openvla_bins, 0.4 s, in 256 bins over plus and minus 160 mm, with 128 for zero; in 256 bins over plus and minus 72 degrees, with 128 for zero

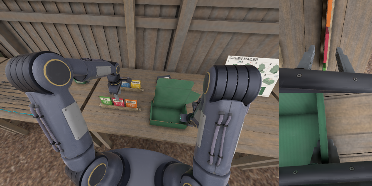R 315 177 735, 7 20 98, 99 11 -9, 9. L -144 17 706, 0 64 77, -15 76 -64, 44. Base. Head 8 50. Camera 701, 0 -64 -77

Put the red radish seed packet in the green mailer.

128 128 128 128 128 128 0 123 148 152 128 127 128 101 128 128 128 128 128
